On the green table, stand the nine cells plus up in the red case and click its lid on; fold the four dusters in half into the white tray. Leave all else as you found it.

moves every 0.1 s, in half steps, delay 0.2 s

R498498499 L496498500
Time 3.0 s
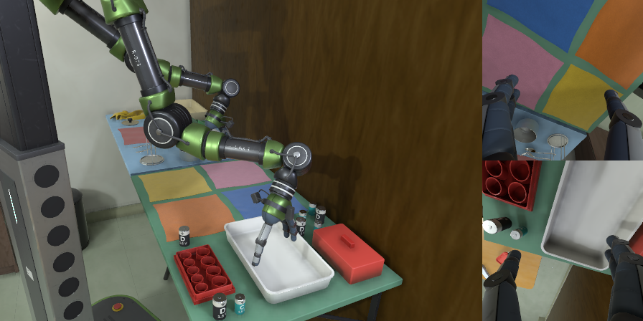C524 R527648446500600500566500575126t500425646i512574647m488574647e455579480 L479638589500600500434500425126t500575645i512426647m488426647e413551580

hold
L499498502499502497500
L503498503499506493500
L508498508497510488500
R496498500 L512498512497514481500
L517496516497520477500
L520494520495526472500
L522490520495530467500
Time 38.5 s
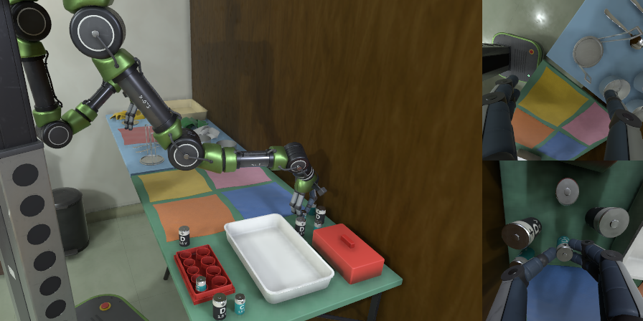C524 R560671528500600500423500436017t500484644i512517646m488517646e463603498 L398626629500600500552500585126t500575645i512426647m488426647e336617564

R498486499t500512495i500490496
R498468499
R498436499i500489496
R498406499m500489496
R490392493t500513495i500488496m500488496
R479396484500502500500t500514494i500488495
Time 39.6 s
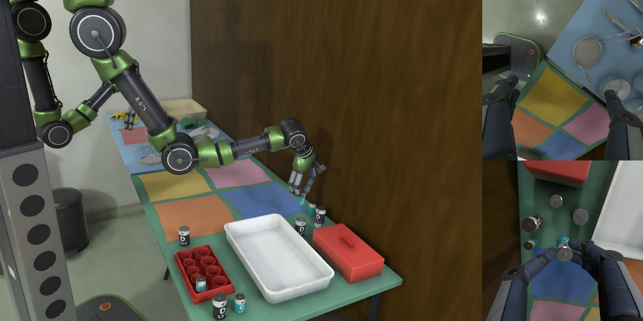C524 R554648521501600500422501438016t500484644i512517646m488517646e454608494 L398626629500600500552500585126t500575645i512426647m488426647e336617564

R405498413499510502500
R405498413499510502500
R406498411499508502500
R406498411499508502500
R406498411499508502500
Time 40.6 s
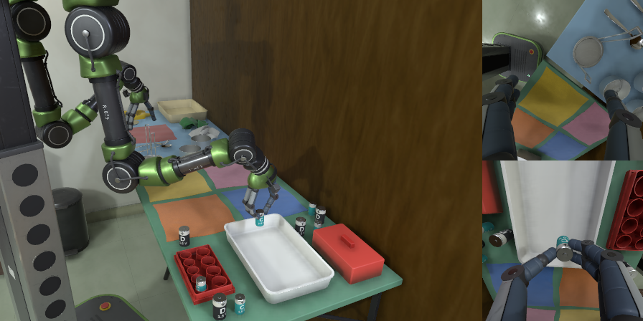C524 R516648485501600501414501448016t500484644i512517646m488517646e417617487 L398626629500600500552500585126t500575645i512426647m488426647e336617564

R408498412499510502500
R408498412499510502500
R406500411500510500500
R406500411498508499500
R406500411498508499500
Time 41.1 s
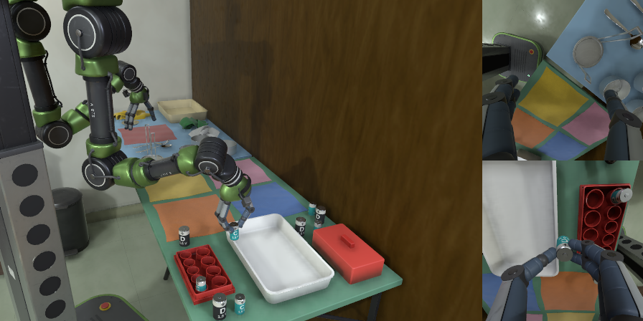C524 R497648466500600501411501454016t500484644i512517646m488517646e405616492 L398626629500600500552500585126t500575645i512426647m488426647e336617564

R412508418497508501500
R423522427499508502500
R442540444499506502500
R463554464
R481556483
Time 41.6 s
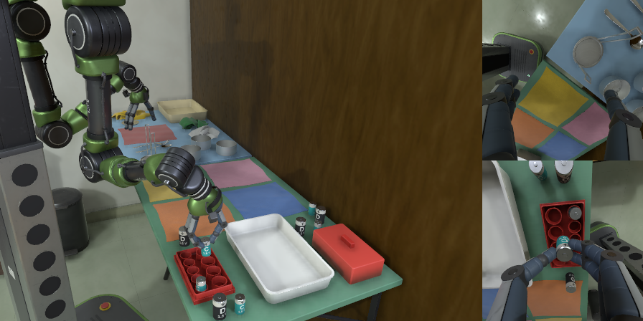C524 R481649451501600500409501459016t500484644i512517646m488517646e402615499 L398626629500600500552500585126t500575645i512426647m488426647e336617564

R492548494
R498534499
R498518499
hold
hold
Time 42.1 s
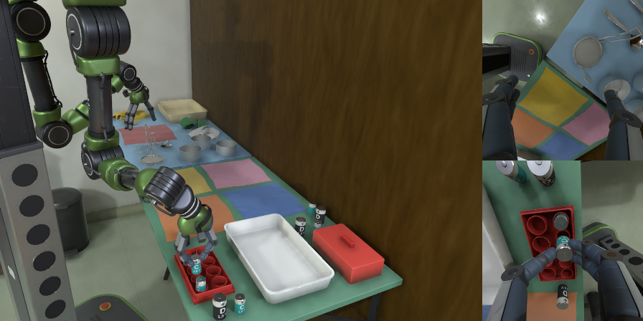C524 R477660447500600500408500460016t500484644i512517646m488517646e401615502 L398626629500600500552500585126t500575645i512426647m488426647e336617564

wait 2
R500504500
R501508498
R501512498
R501514498
R500514500
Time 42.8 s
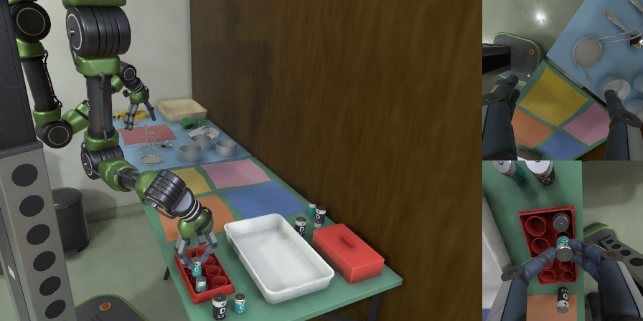C524 R477661447500600500408500460016t500484644i512517646m488517646e401615502 L398626629500600500552500585126t500575645i512426647m488426647e336617564

R498514499
R498514499
R498514499
R498514499
R498514499
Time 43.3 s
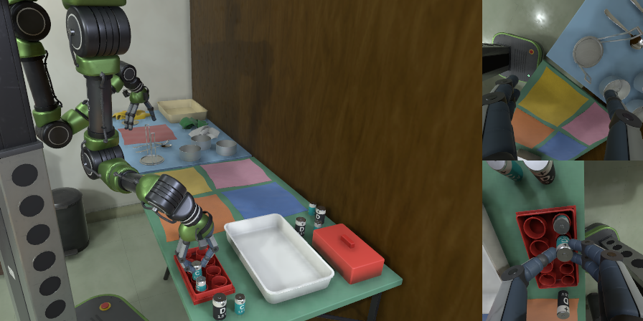C524 R477664446500600500408500460016t500484644i512517646m488517646e401615502 L398626629500600500552500585126t500575645i512426647m488426647e336617564

R498512499
R498512499
R498514499
R498514499
R498514499
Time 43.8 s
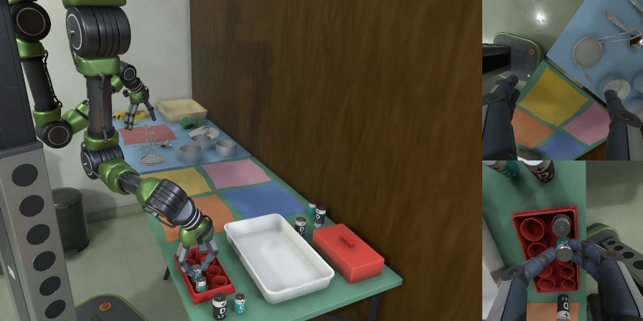C524 R477667446500600500408500460016t500484644i512517646m488517646e401615502 L398626629500600500552500585126t500575645i512426647m488426647e336617564

R498510499
R498508499
R498506499
hold
hold
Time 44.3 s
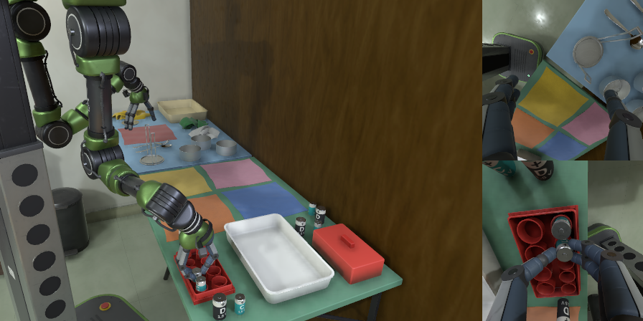C524 R477670446500600500408500460016t500484644i512517646m488517646e401615502 L398626629500600500552500585126t500575645i512426647m488426647e336617564

R498498499
hold
hold
hold
R498500499
hold
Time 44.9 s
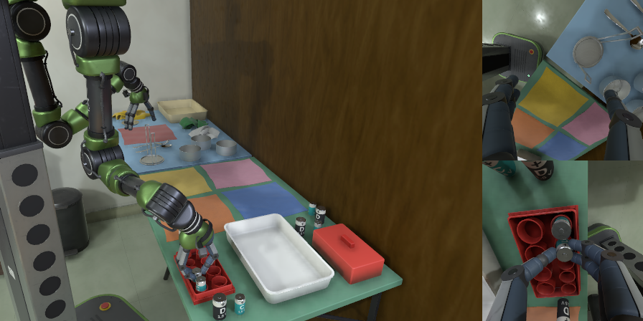C524 R477670446500600500408500460016t500484644i512517646m488517646e401615502 L398626629500600500552500585126t500575645i512426647m488426647e336617564

Rt500507498i500493498m500493498
Rt500501500i500499500m500499500
Rt500499500i500501500m500501500
Rt500498500i500503500m500503500
Rt500497500i500504500m500504500
Rt500495500i500505500m500505500
Rt500494500i500504500
